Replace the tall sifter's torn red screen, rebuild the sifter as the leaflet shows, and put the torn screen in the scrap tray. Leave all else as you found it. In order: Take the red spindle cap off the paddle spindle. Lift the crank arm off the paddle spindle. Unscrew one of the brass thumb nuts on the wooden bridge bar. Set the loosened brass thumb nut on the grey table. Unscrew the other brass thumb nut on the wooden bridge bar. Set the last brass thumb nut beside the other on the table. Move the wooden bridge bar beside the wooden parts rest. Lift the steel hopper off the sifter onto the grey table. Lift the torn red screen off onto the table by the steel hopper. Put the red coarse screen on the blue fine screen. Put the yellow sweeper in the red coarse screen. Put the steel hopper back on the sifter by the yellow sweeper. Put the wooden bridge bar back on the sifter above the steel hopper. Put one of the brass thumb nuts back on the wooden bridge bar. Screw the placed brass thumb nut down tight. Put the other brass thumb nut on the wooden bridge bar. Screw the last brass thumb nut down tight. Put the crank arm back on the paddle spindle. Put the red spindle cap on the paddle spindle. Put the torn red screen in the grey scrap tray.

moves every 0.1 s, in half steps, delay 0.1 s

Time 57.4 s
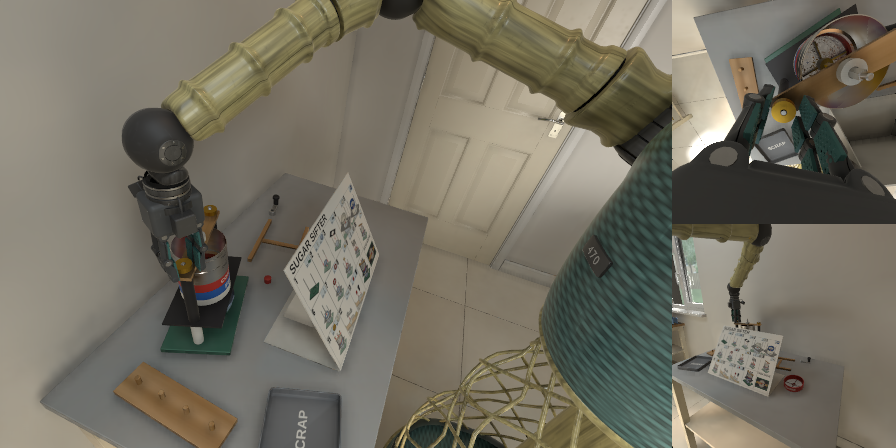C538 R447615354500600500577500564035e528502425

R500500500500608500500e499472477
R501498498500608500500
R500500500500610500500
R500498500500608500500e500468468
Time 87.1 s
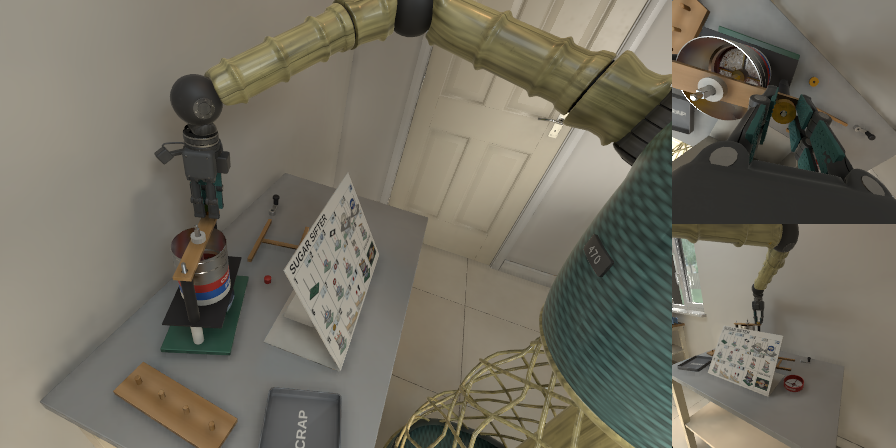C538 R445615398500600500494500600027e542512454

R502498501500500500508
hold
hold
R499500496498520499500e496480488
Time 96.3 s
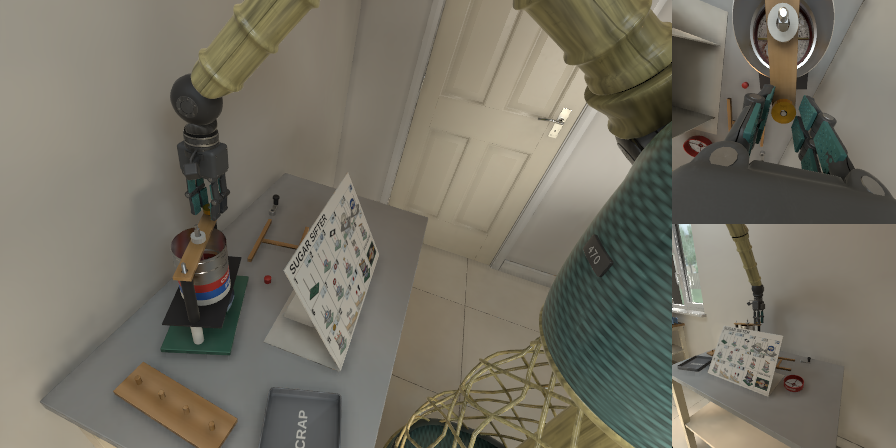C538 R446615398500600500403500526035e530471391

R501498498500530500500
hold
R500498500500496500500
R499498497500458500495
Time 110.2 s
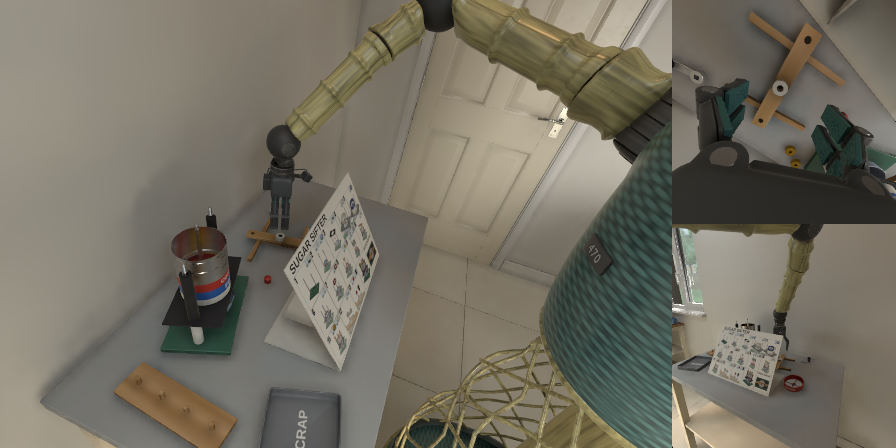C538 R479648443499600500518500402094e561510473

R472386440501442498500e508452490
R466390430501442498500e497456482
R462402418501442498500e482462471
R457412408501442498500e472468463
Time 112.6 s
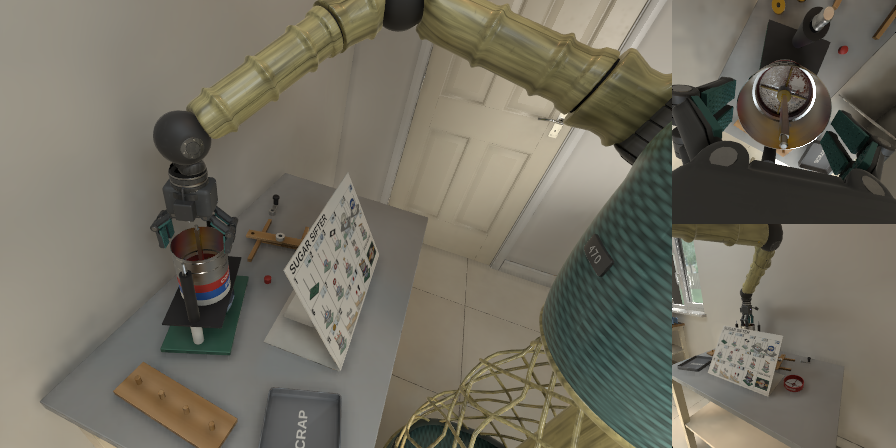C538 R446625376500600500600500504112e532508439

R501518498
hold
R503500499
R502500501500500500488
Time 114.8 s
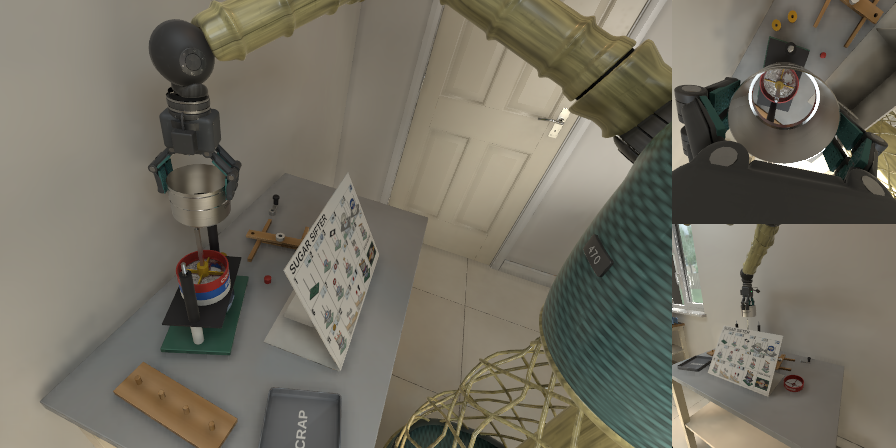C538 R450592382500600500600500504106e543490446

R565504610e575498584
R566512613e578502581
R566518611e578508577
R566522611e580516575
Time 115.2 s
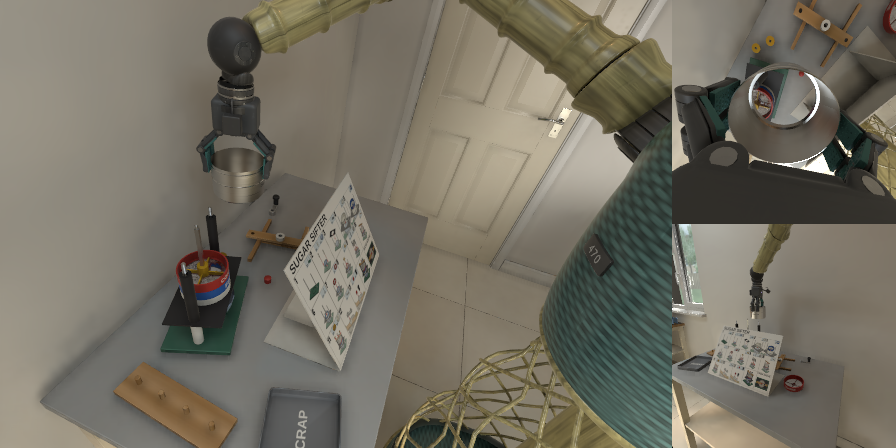C538 R463592405499600500600501504106e559490464

R565526610e580518569
R564530612e580518563
R563530608e580522558
R563532608e582528557
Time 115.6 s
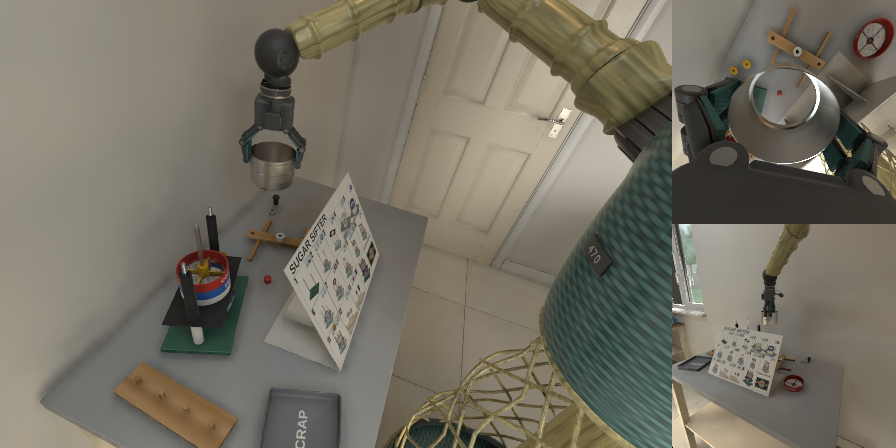C538 R478598429499600499600501504106e578494479

R565538608e583532553
R563540608e583536549
R562542605e577534540
R562544605e577534536
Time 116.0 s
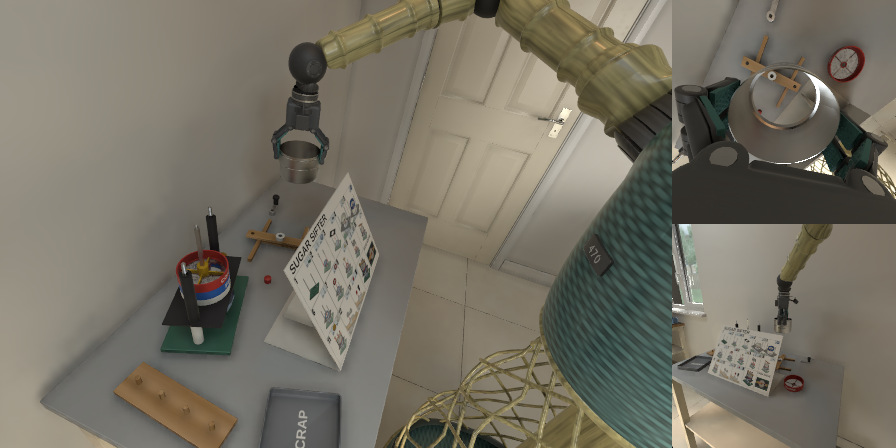C538 R491606453500600499600500504106e596501491

R563548603e575538534
R561550601502502501500e568542529
R559556602e570538525
R558560599e561540520
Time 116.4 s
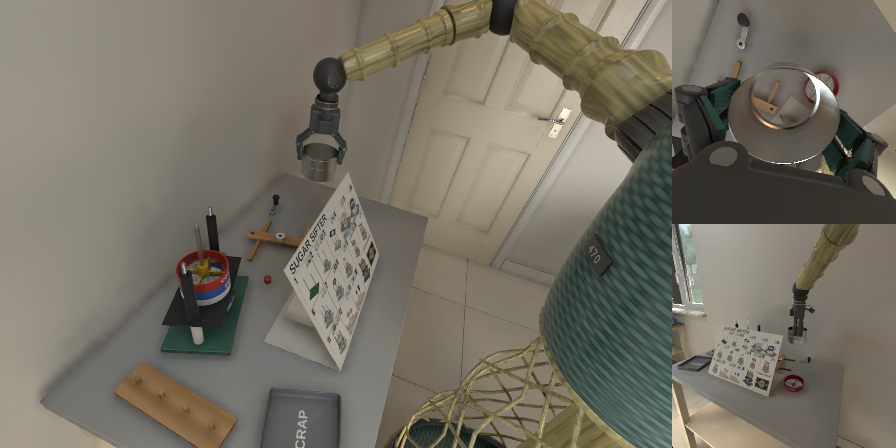C538 R505617476500600499600500504106e613509499

R559564596e551542517
R556568592e546538513
R554576590e537536510
R548584583e523538508
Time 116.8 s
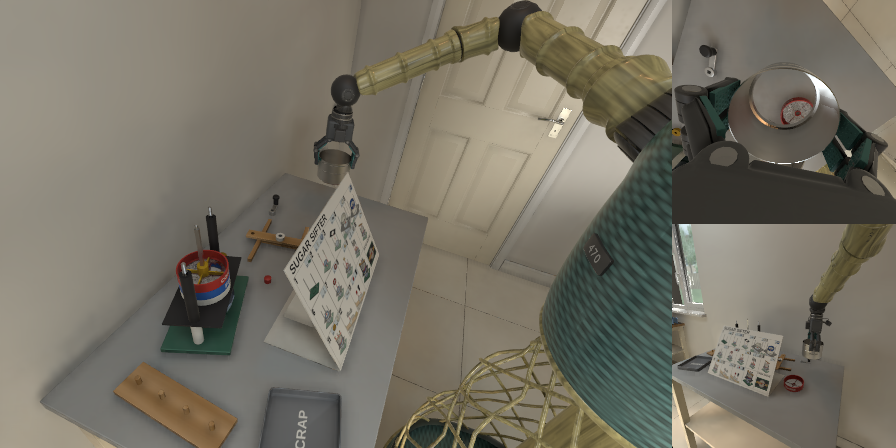C538 R517631497500600499600500503106e625518502

R544592576e507532504
R535598558e487534502
R526596542502502501500e473532499
R514582522e467528497
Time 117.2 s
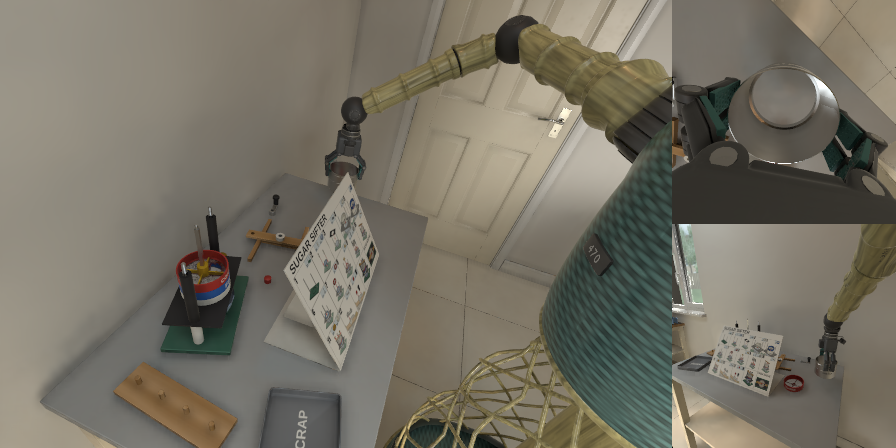C538 R527651514500600499600500504106e626525503

R504564506502500501500e470522496
R499542496e478518497
R498526493
R497510495
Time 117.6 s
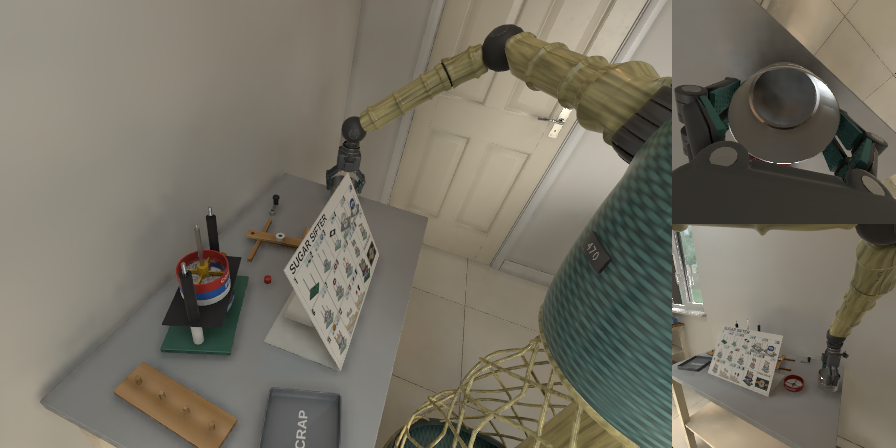C538 R529667517500600499600500503106e620530503

hold
hold
R499498497
hold
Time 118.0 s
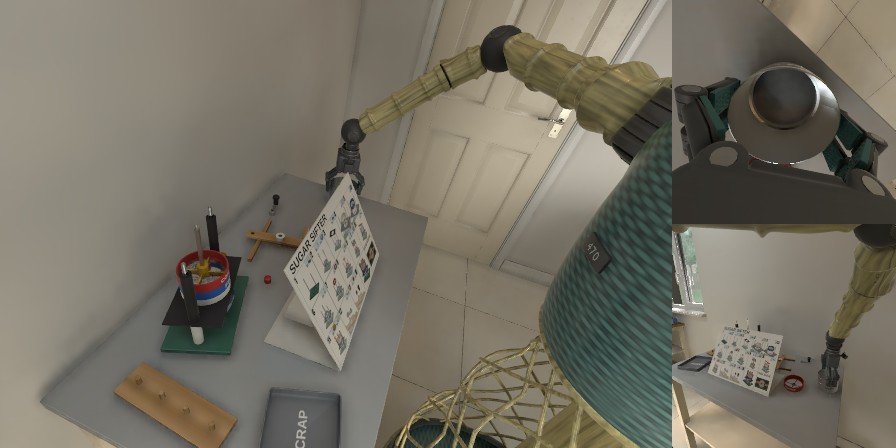C538 R529667517500600500600500503106e619530503

hold
hold
R501502503500500500510
hold
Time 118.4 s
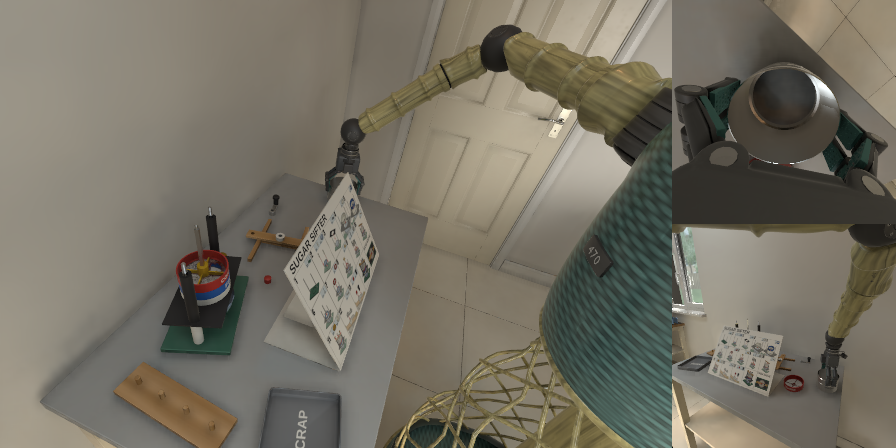C538 R529667517500600500600500503106e619531503

hold
hold
hold
hold
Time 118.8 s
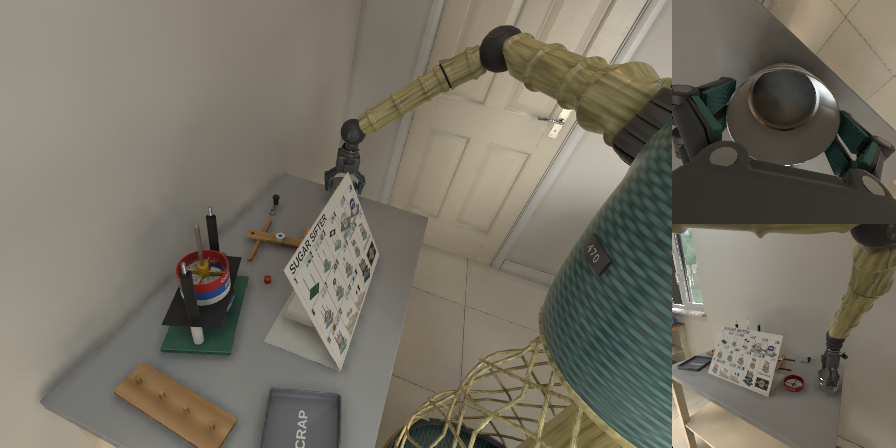C538 R529668517500600500600500503112e619531503

hold
hold
R501498498
hold
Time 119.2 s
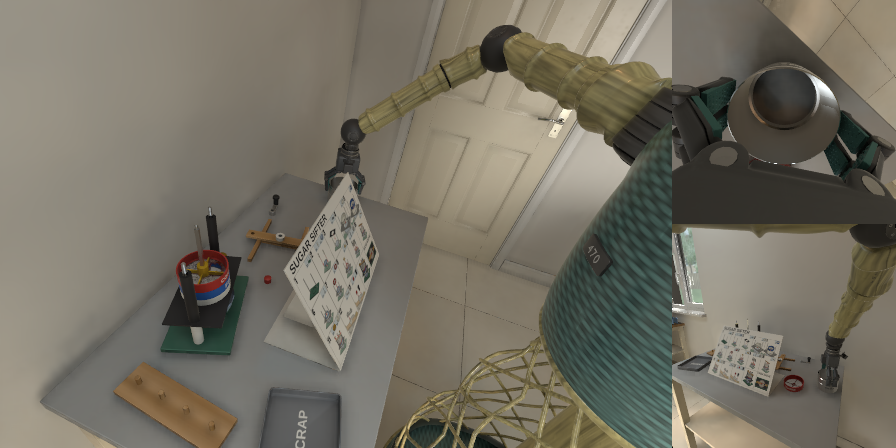C538 R529668517500600500600500503112e619531503

hold
hold
R503498499
hold
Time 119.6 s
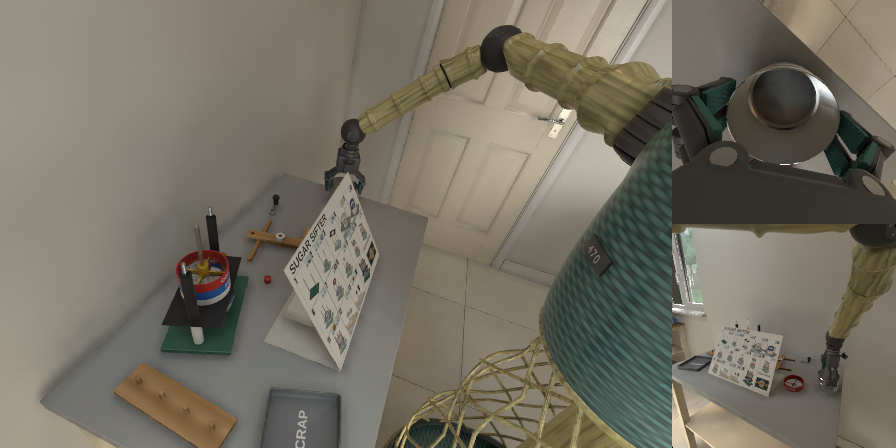C538 R529668517500600500600500503112e619531503

hold
hold
hold
R499492497
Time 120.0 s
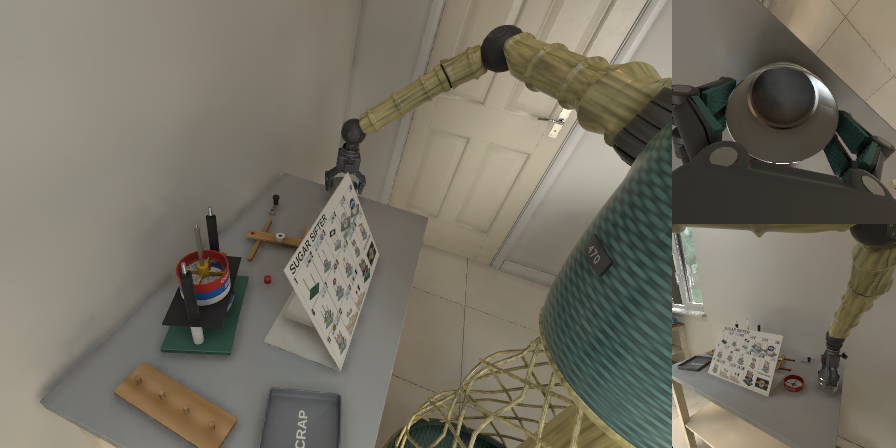C538 R529667517500600500600500503112e620531503

R499480496
R501458496
R499440497
R496438492
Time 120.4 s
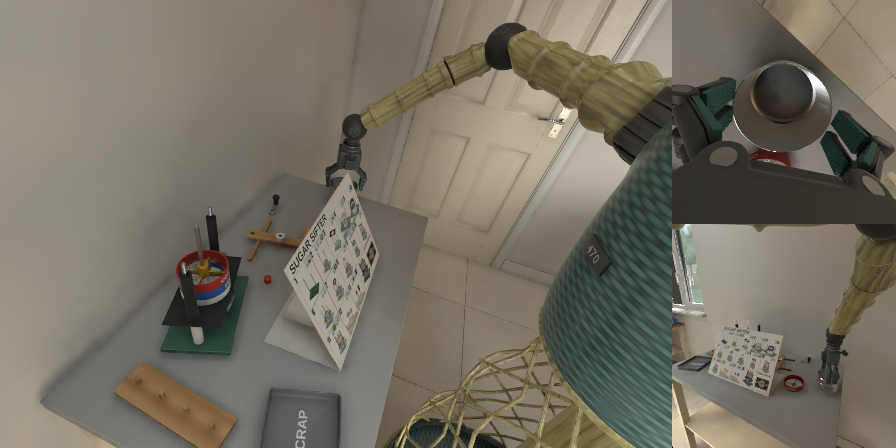C538 R529662517500600500600500503112e622529503

R493446483500500500460
R480450458498500499460e506486500
R467452434501500498460e492484497
R456452411
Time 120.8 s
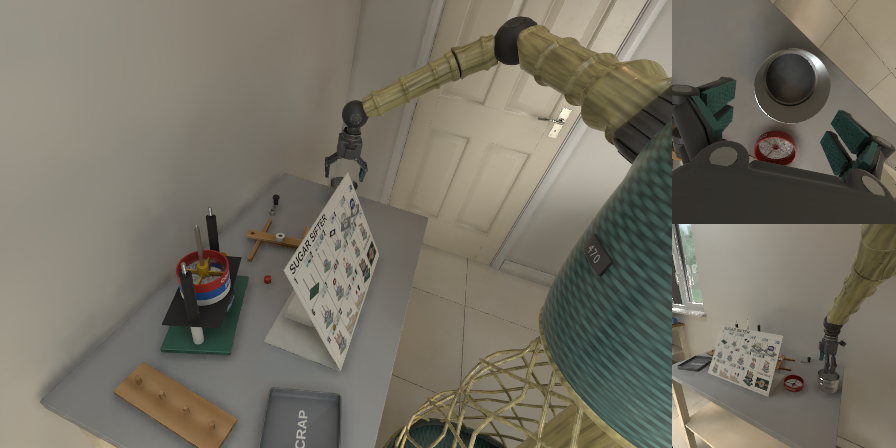C538 R526650511500600500600500503112e627525503

R449452394
R447454387
R446458385498498499460e444476485
R442462384498498499460e441476482
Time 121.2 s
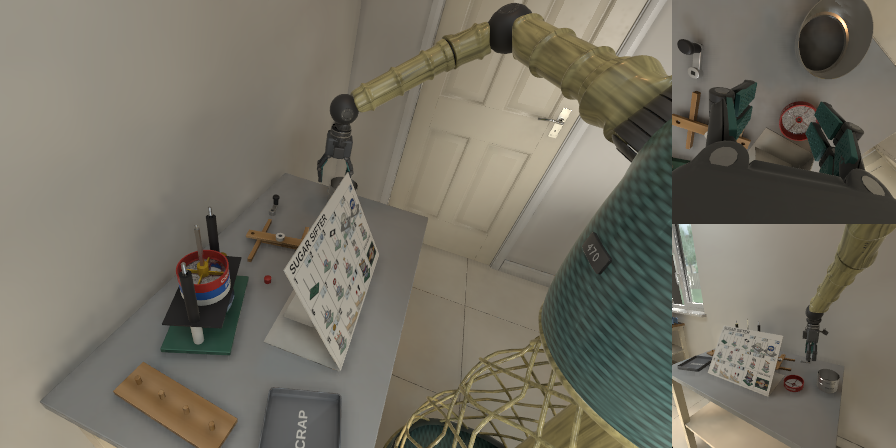C538 R516640489500600501600500503064e618518501

R444466384498500499460e432472477
R443466386e427472473
R444468389e425474471
R444470389e421474465
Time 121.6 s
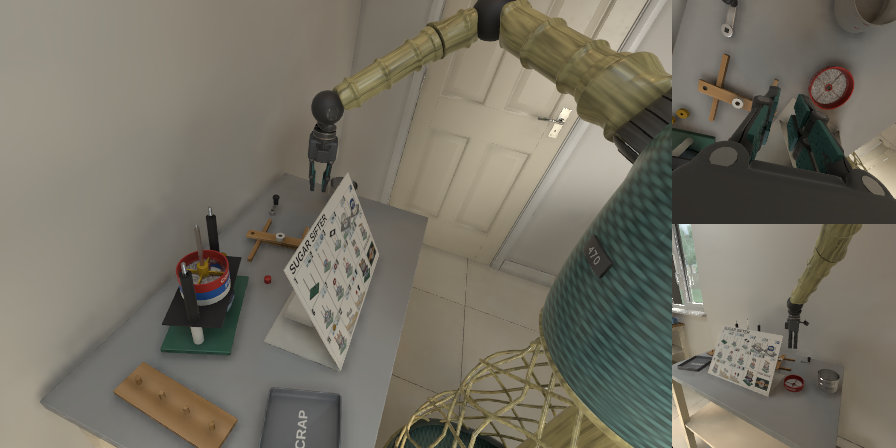C538 R503633464500600501600500503022e603512496

R445470387e420474461
R442468382e420474456
R444468384499498502500e419476452
R444470384e420478448
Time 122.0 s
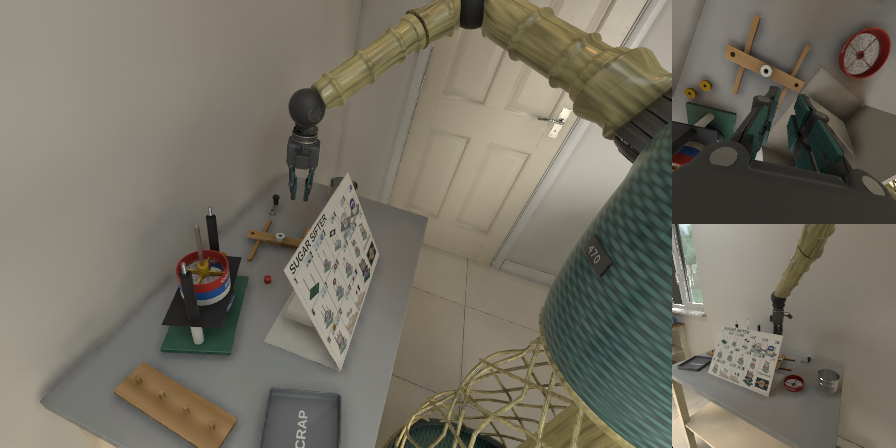C538 R491626440500600500600500503022e585507488

R445472387e422480444
R443472386e421484440
R444470384e421484434
R444470382e422486430
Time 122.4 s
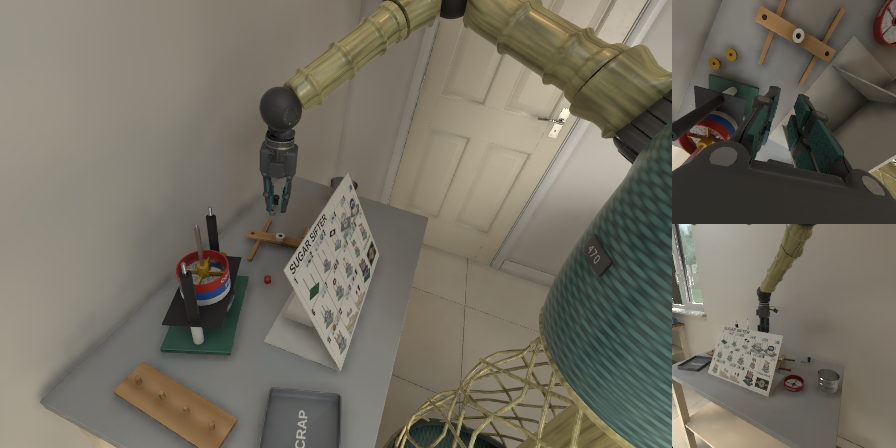C538 R479620415500600500600500504022e567502476

R446472385e427490429
R444474389e430492426
R446476396e435496428
R456478410
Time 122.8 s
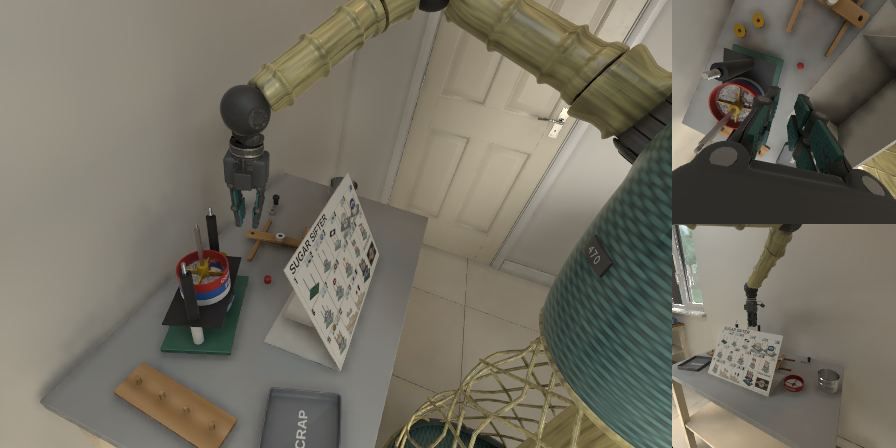C538 R466615391500600500600500504022e551500460

R467482428
R478488453
R486492472498498499500
R494496487
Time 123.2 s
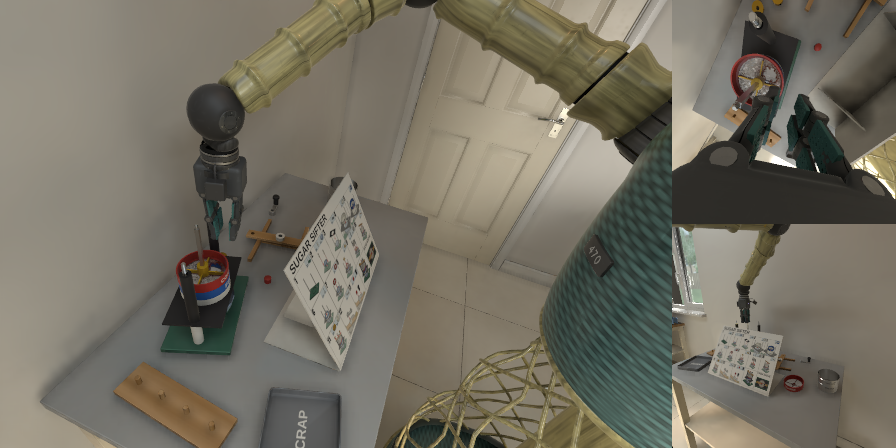C538 R460611377500600500600500504022e542498448

hold
hold
hold
R500514500
R500534500e492522499
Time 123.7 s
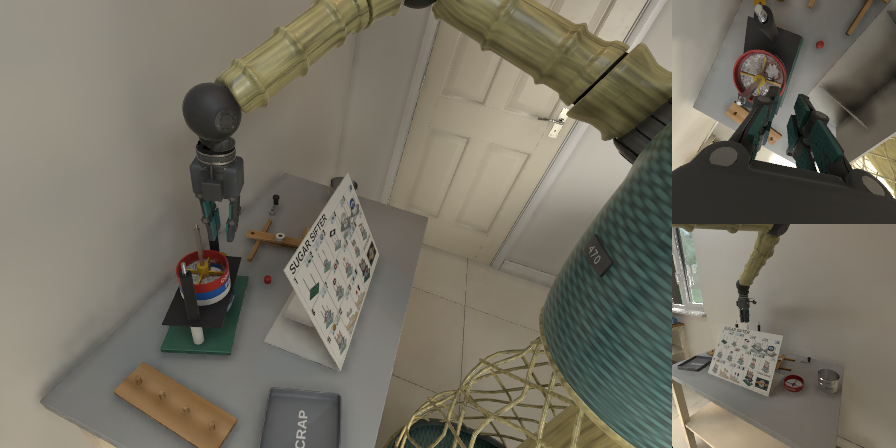C538 R459611376500600500600500505022e541498447

R498566499e484542497
R498588499e478552491
R499594497e478550489
R501580498e482544490
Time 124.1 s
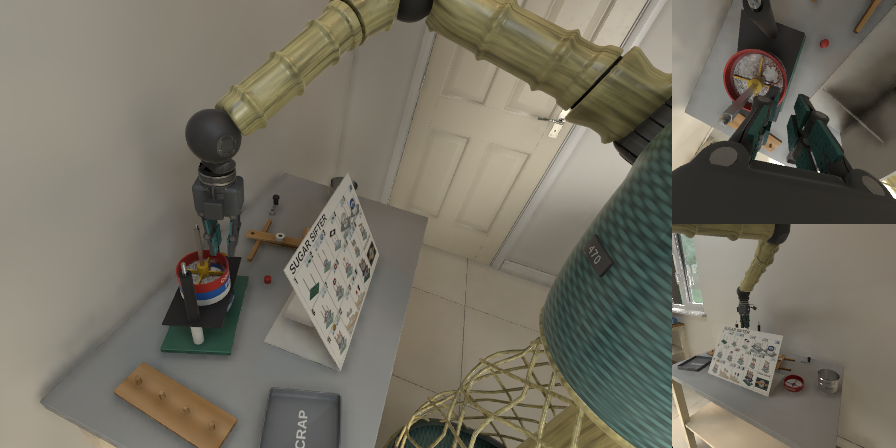C538 R459624376501600500600499505022e537506446

R501560498e488532492
R500540500e490524492
R500518500e498508499
Re498506499
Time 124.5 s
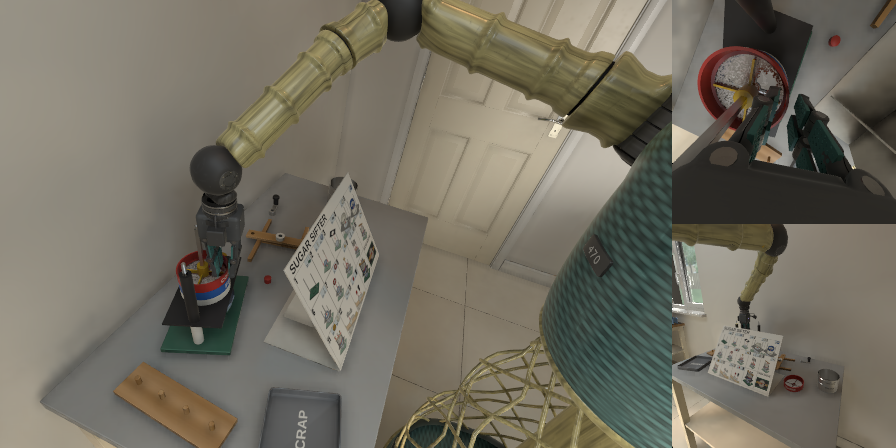C538 R459638376501600500600499505022e534514444

hold
R500498500500500500478
R500500500
hold
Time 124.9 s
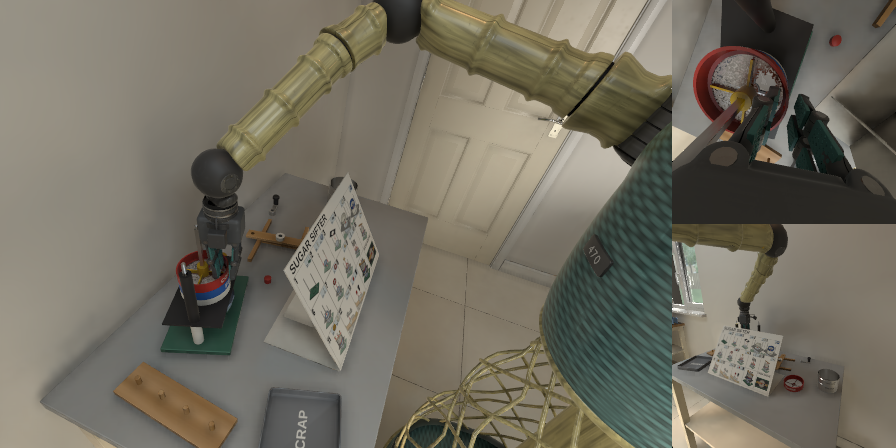C538 R459638376500600500600500505022e534514444

hold
hold
hold
R501490498
R501476498
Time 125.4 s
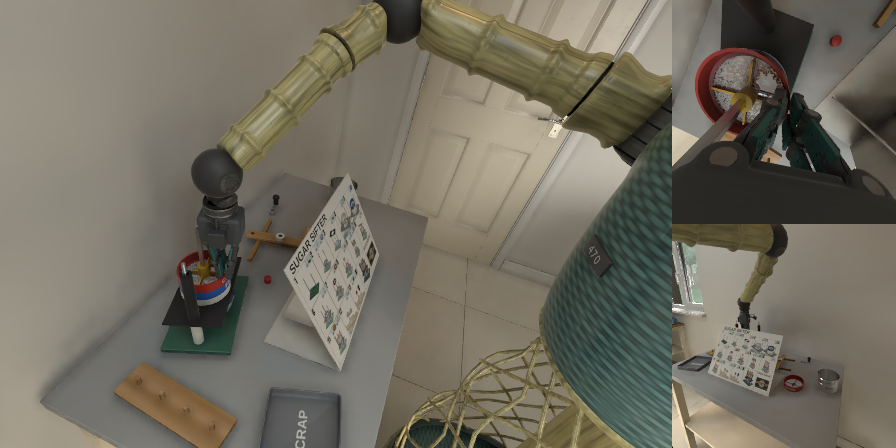C538 R459639376500600500600500505008e534514444

R500452500
R500434500e517462512
R500418500e519458513
R501414498e520454511
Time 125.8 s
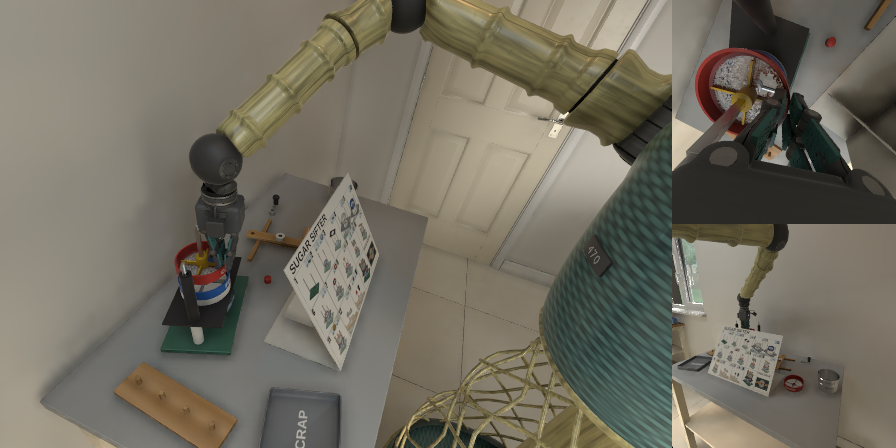C538 R459630376500600500600500505008e536509445

R501410498e520452509
R501412498e522454509
R501412498e521456507
R500416500e521460507
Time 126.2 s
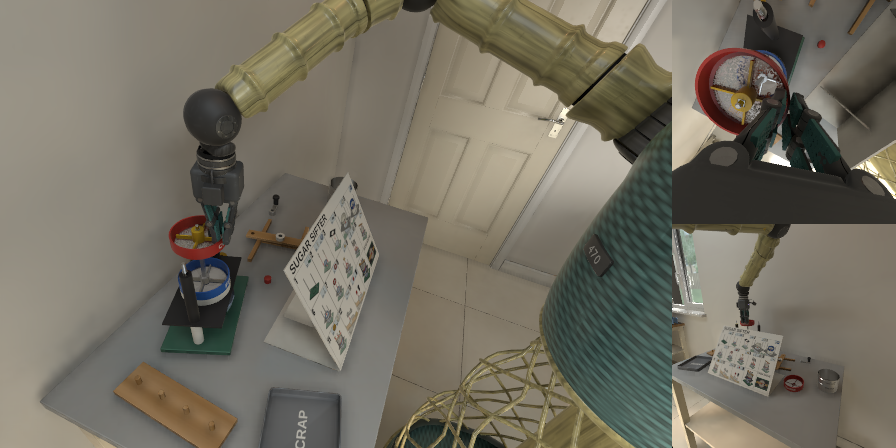C538 R459611376500600500600500505008e541499447

R507432511e523466512
R513450525e528474522
R525472552e539484540
R536492575500502500500e551494557
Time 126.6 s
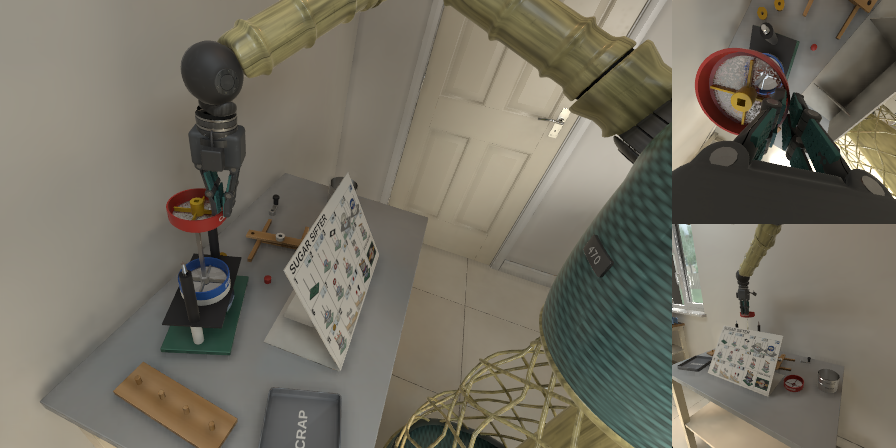C538 R461596379500600500600500505008e546491450

R546512596e563504571
R551524606e566510573
R553536606e568518573
R553540606e570522570
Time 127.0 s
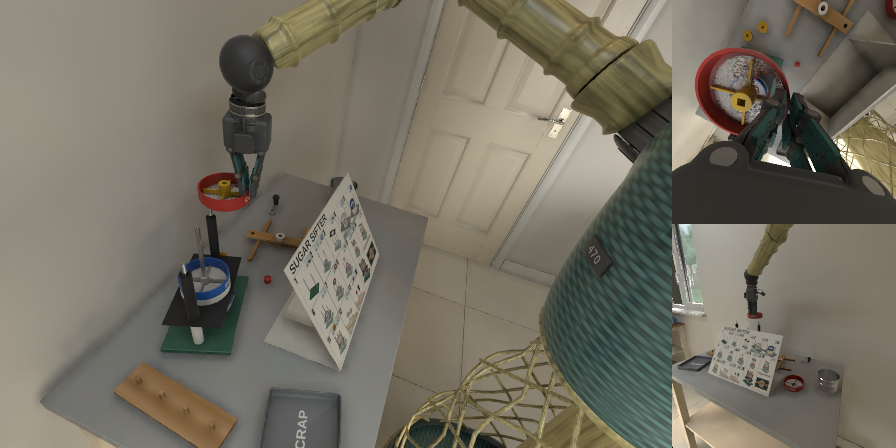C538 R470597398500600499600500504008e559491464

R553546606e569526565
R552548604e567526558
R552552602e568530556
R551554601e567534552
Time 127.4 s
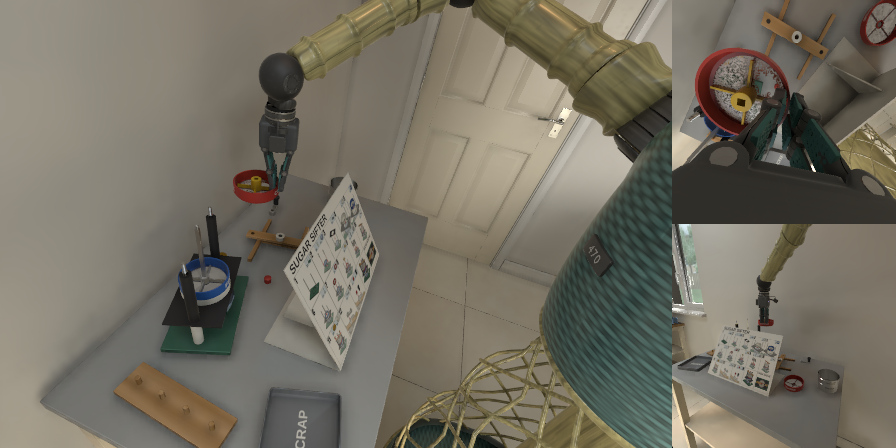C538 R480606418500600499600500504008e574497479

R549556601e565534547
R549558599e564534542
R548560596502502501500e563538540
R548564596
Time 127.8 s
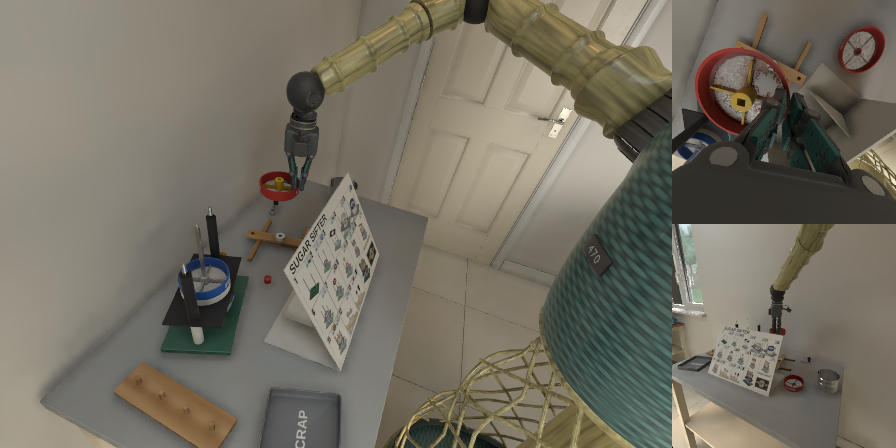C538 R491618440500600499600500504008e588505489

R548566596
R547568594e554540528
R546572591e549542525
R544574589e540542520
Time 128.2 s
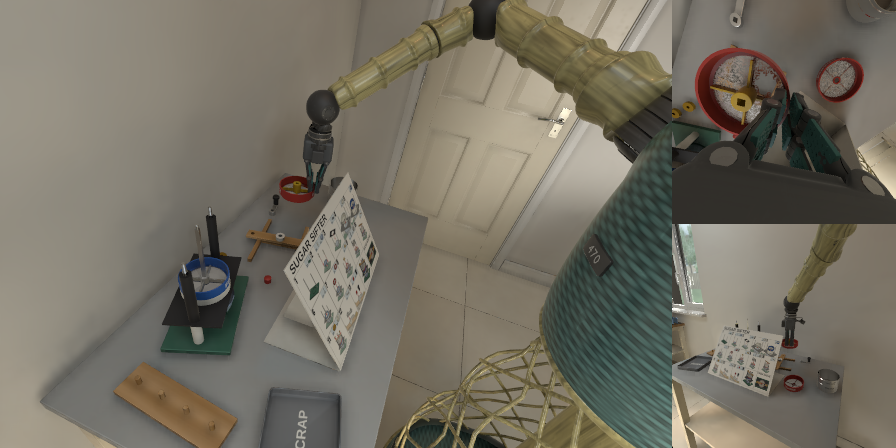C538 R503634464500600499600500503008e601513496

R543580586
R540584581
R534586568
R527584553e499542504
